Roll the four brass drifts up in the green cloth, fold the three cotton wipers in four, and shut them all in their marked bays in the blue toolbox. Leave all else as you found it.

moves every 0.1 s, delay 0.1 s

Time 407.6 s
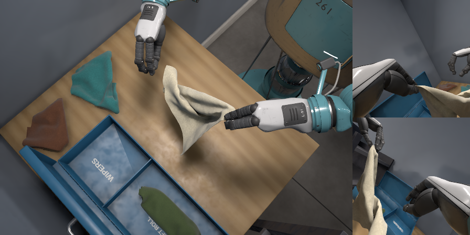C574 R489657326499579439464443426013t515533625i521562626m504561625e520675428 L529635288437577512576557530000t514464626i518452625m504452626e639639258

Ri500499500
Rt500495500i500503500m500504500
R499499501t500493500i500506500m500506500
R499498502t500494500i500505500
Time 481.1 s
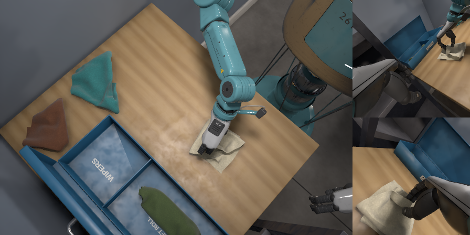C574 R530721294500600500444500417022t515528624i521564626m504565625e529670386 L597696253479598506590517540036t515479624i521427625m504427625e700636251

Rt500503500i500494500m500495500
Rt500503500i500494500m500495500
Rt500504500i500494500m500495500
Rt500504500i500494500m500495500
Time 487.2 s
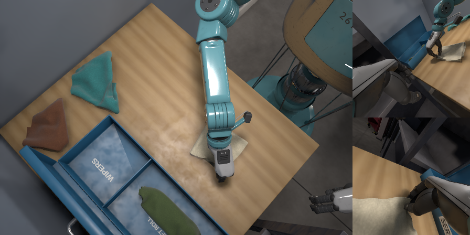C574 R537723275500600500514500401006t515537624i521558625m504558625e529661369 L597696253479598506590517540036t515479624i521427625m504427625e700636251

R500490500t500496500i500503500m500503500
R500488502t500492500i500507500m500508500
R500487503t500497500i500502500m500502500
R498489506500497500500t500493500i500507500m500507500
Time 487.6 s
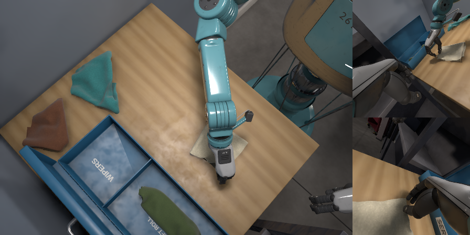C574 R537718276500600500514500401019t515530624i521564625m504564625e528660370 L597696253479598506590517540036t515479624i521427625m504427625e700636251

R495491509500493499500t500497500i500503500m500502500
R493490513500490499500t500492500i500508500m500508500
R491489518500487500500t500497500i500502500m500502500
R490490521501486500500t500493500i500506500m500506500
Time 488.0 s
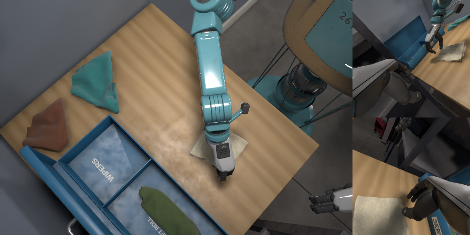C574 R535714280500600500525500403031t515524624i521570625m504570625e524657375 L597696253479598506590517540036t515479624i521427625m504427625e700636251

R489492521501486499500t500497500i500502500m500502500
R488495521500485499500t500496500i500504500m500504500
R487498521500485500500
R487500522500486500500t501498500i500503500m500503500e493495511
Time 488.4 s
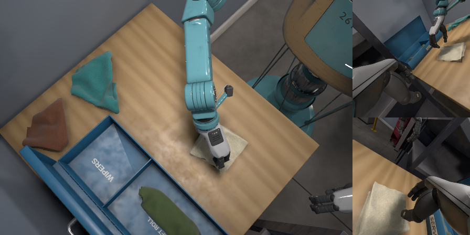C574 R530711289500600500545500411039t515520624i521574625m504574625e520656381 L597696253479598506590517540036t515479624i521427625m504427625e700636251

R487500522501486500500
R487500520501487500500i500501500m500501500
R488500517500489500500
R491501513500492500500
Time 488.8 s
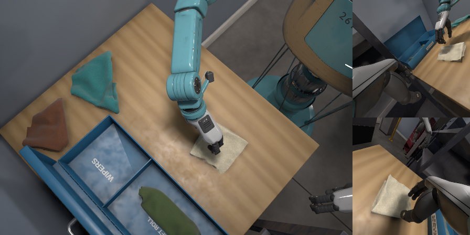C574 R525711298500600500562500421043t515518624i521576625m504576625e518654385 L597696253479598506590517540036t515479624i521427625m504427625e700636251

R494501509501495500500
R497500504501497500500
R498499501500499500500
R500500500
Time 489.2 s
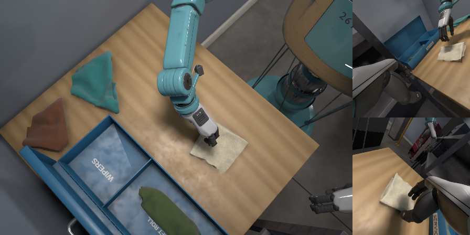C574 R523711301500600501567500426043t515518624i521576625m504576625e518654385 L597696253479598506590517540036t515479624i521427625m504427625e700636251

hold
hold
R501503499500499500500
R502506498500497500500
R503510498499495499500t500504500i500498500m500499500
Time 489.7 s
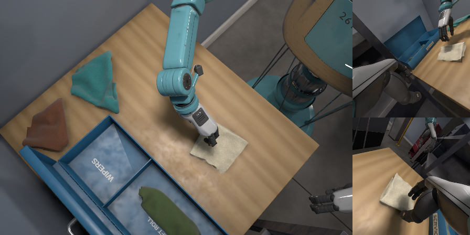C574 R523712301500600500568500426043t515518624i521576625m504576625e519654385 L597696253479598506590517540036t515479624i521427625m504427625e700636251

R504513497499494499500t500501500
R504515498499495500500t500503500i500498500
R504515498499496500500t500499500i500500501m500499500
R502515498i500501500
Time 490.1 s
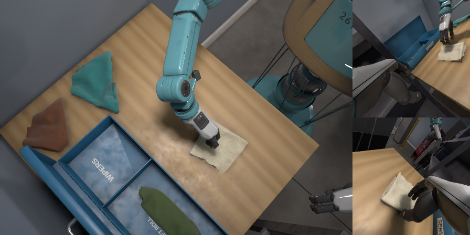C574 R524718300501600499573499432039t516520624i521574625m504575625e521657382 L597696253479598506590517540036t515479624i521427625m504427625e700636251

R501515498500499500500
R501514499
R501512500
R500509500
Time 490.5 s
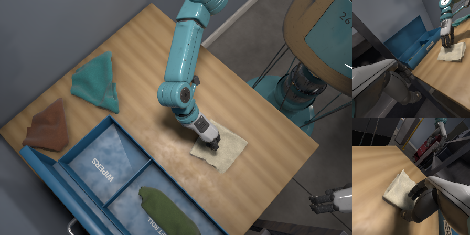C574 R525724300501600499574498433041t515519624i521575625m504575625e523660379 L597696253479598506590517540036t515479624i521427625m504427625e700636251

R500506500i500499500
hold
R500501500
hold
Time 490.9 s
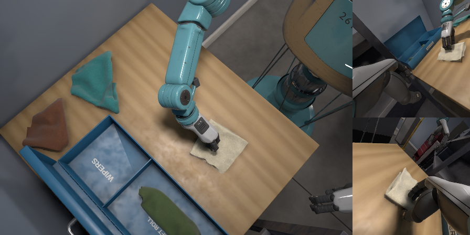C574 R525726300501600499574498433040t515519624i521574625m504575625e524660379 L597696253479598506590517540036t515479624i521427625m504427625e700636251

hold
R500501500
R500502500
R500503500
R500503500
R500503500
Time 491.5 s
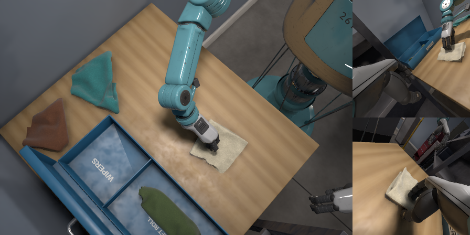C574 R525726299501600499574498433040t515519624i521574625m504574625e524661379 L598696253479598506590517540036t515479624i521427625m504427625e700636251

Ri500501500
Rt500504500i500496500m500496500
hold
Rm500496500
Rt500503500i500496500m500496500
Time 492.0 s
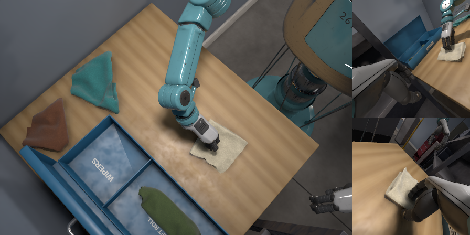C574 R525726299502600498574498433034t516522624i521572625m504571625e524661379 L598696253479598506590517540036t515479624i521427625m504427625e700636251

Rt500503500i500496500m500496500
R499503501i500496500m500496500
Rt499503500i500496500m500496500
Rt499503500i500496500m500496500
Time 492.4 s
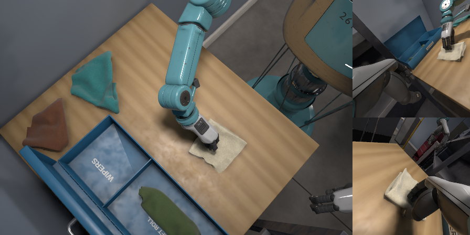C574 R525726299502600498574498433028t516525624i521568625m504567625e524661379 L598696253479598506590517540036t515479624i521427625m504427625e700636251

R499504502t500503500i500496500m500496500
Rt500503500i500495500m500496500
Rt500503500i500495500m500496500
R499503502t500504500i500495500m500496500
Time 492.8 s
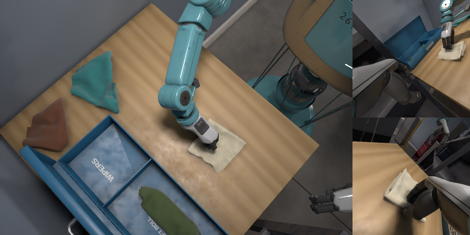C574 R525726299502600498574498433021t515528624i521565626m504563625e524661379 L598696253479598506590517540036t515479624i521427625m504427625e700636251

Rt500504500i500494499m500496500
R499504501t500504500i500494499m500496500
Rt500504500i500494499m500496500
Rt500505500i500495500m500496500
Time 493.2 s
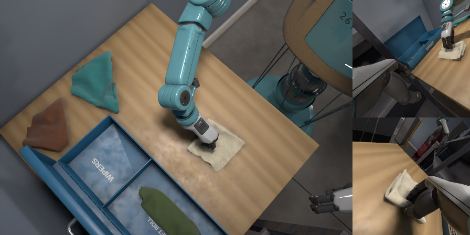C574 R525726299502600498574498433014t515531624i521561625m504559625e524661378 L598696254479598506590517540036t515479624i521427625m504427625e700636251

Rt500504500i500496500m500496500
R499503502t500505500i500495500m500496500
Rt500505500i500494500m500495500
Rt500506500i500494500m500495500
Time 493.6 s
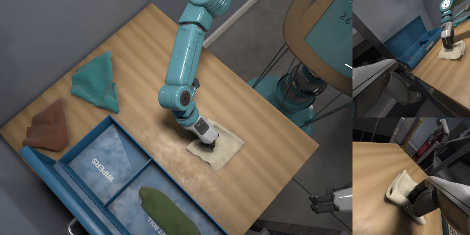C574 R525726299502600498574498433007t515534625i521557626m504555625e524661379 L598696253479598506590517540036t515479624i521427625m504427625e700636251

Rt500507499i500498499m500494499
Rt501503499m500494499
Rt501508498i500494498m500497499
Rt501512497i499491498m500497498
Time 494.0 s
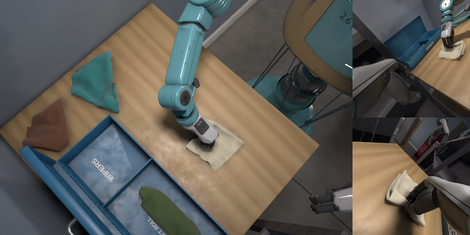C574 R525726299501600498574498433004t515535625i521555626m504552626e524661379 L598696253479598506590517540036t515479624i521427625m504427625e700636251

Rt501515496i499490498m500497498
Ri499491497
Rm500495498
Ri499491497
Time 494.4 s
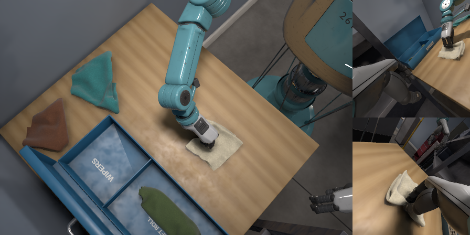C574 R525726299501600498574498433002t514535626i521552626m504552626e524660379 L598696253479598506590517540036t515479624i521427625m504427625e700636251

hold
hold
Rm501495498
R500503501t502515495
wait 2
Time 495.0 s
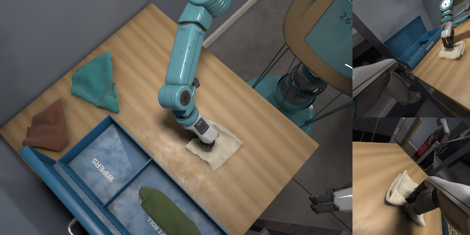C574 R525726299501600499574498433002t514535626i521551626m504552626e524660379 L598696253479598506590517540036t515479624i521427625m504427625e700636251

R500501501t502520493i499489495m500494497
Rt503522493i499488495m500493497
R500499501
R500497501
R500494501
R499491500
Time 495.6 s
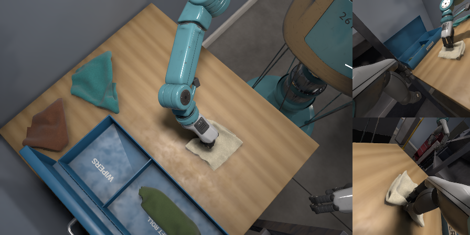C574 R525725300501600499574498433001t514536626i521551626m503552626e524660379 L597696253479598506590517540036t515479624i521427625m504427625e700636251

R500488500
R500486500
R500485500
R500483500
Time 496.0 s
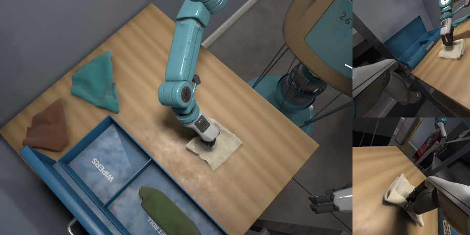C574 R525720300501600499574499433001t514536626i521551626m503552626e522658381 L597696253479598506590517540036t515479624i521427625m504427625e700636251

R500482500
R500483500
R500489500
hold
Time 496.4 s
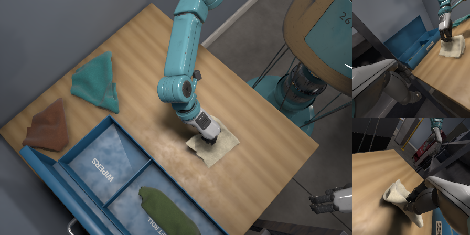C574 R525713300501600499574499433001t514536626i521551626m503552626e520656382 L597696253479598506590517540036t515479624i521427625m504427625e700636251

hold
hold
R499493500500503499500 L499499501
R497484500499506499500 L498498502500501501500
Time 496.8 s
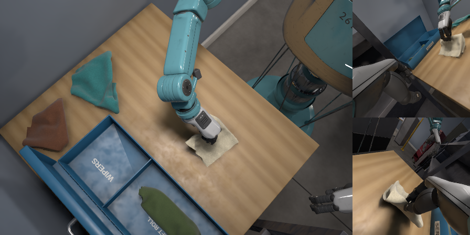C574 R525711300502600499573498432001t514536626i521551626m503552626e520655383 L597696254479598506590517540036t515479624i521427625m504427625e700636251

R494475501498509499500 L497496504
R492470502498512498500 L496496505499501502500
R491469502498514497500e490487518 L496495506499501502500
R490471502497515497500 L496496505500502502500t500501500
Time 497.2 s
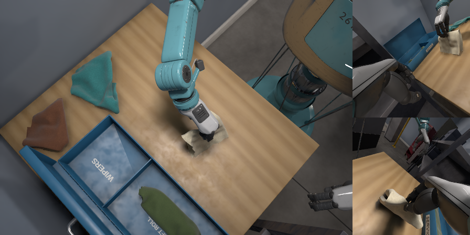C574 R522700300504600496561494421001t514536626i521551626m503552626e516651389 L596694256477597505590519538036t515479624i521427625m504427625e700637251

R490475501497515498500 L496495505500502502500
R490479500497515498500 L495495505
R490481500497515498500 L495495505500501502500
R489483500496515498500 L496496505500502502500i500499500m500499500
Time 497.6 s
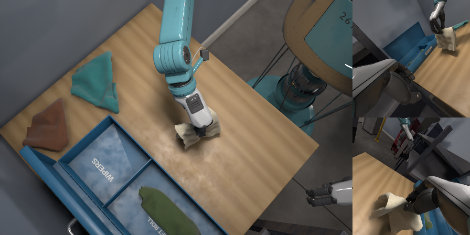C574 R518690300505599490541489409001t514536626i521551626m503553626e514648396 L594692258474596506591522536037t515479624i521427625m504427625e699637251

R489484499496515499500 L496496506500502502500
R489486499496515499500 L496495506
R488487499496515499500i499487495 L496496505499501502500
R489488499496515499500 L495496505499502502500t501501500
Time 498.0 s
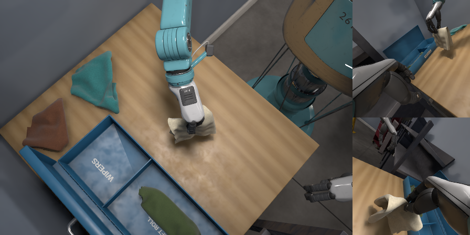C574 R513684300504599484520483403001t514536626i521551626m503553626e513646401 L592690260472596506591524534038t515479624i521427625m504426625e698637250

R489489498495515499500t503522492m501492496 L496496505
R489490498495515500500 L496495505500501502500
R488492498496515500500m501491496 L496495505500501502500
R489493498496515500500 L496495506500502502500i500499500m500499500
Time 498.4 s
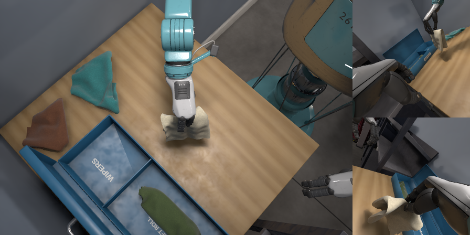C574 R508679299500597477498477403001t513536626i522550626m503553626e513646404 L590688262470595506591527532039t515480624i521427625m504426625e697638250

R489494498497515500500 L496495505500502502500
R489494498497515501500 L495496505
R489494498497516501500 L495496505499501502500
R489494497496516501500 L496495505499502502500t500501500
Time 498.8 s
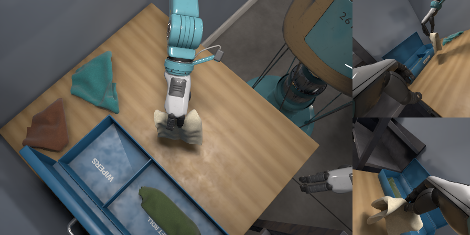C574 R503677298494596473476472407001t513536626i522550626m503553627e513647405 L588686264467594506591529530040t515480624i522426625m504425625e696638250

R489495497496515501500t504523492e501503497 L496496505500502502500
R489496497497515502500 L496496505
R489495496497515502500 L496496506500501502500
R489496496497515502500 L496495505500502502500
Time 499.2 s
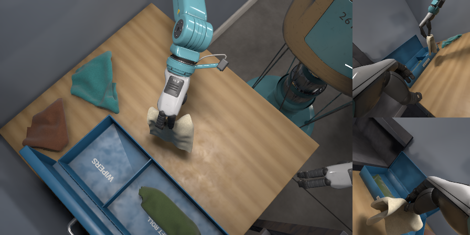C574 R497675296485594470457467416001t513536626i522550626m503553627e514649403 L586684267465593507591532528040t515481624i522426625m504425625e695639250

R490498497497514502500 L496496505500502502500
R491500497498512502500 L496496504
R493500497499509501500 L497497503500501501500
R495499498499507501500 L498498502
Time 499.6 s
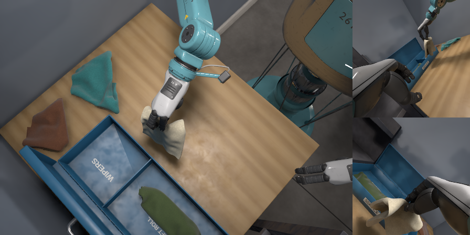C574 R493674295478593471444463426001t513536626i522550626m503553627e515652399 L585683269463593507590534526040t515481624i522426625m504425625e694639249

hold
hold
hold
hold
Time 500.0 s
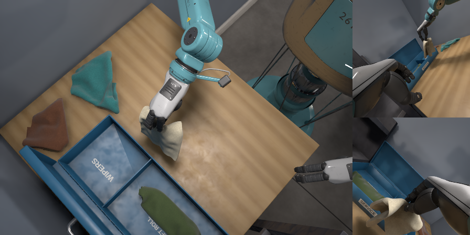C574 R493674295477593471442463428001t513536626i522550626m503553627e515652399 L584682269463593508590534526040t515481624i522426625m504425625e694639249

B501498500
B507490500
B515477501
B522467501
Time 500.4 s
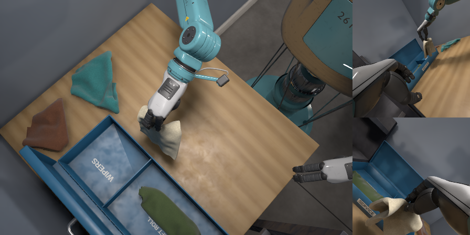C574 R488673295476593471442462428001t513536626i522550626m503553627e510652399 L580682269463592508590534526041t515481624i522426625m504425625e688639250

B523466501
B518474500
B509487500
hold
